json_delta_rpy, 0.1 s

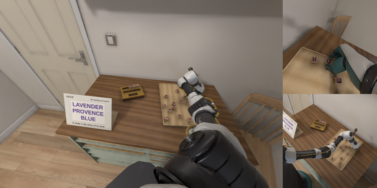R 267 -825 884, 17 -20 -97, -74 -67 0, 10, tips 16 29 124, 16 62 125, 7 45 63, -10 41 57, -22 41 51. Base. Head -40 42. Camera 68 -61 1470, 55 -47 -69, -64 -77 1

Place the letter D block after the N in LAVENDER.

{"arm": {"position": {"x": 1.2, "y": 1.1, "z": 13.1}, "rotation": {"roll": 0.0, "pitch": 0.1, "yaw": 0.2}, "grip": 0.00}}
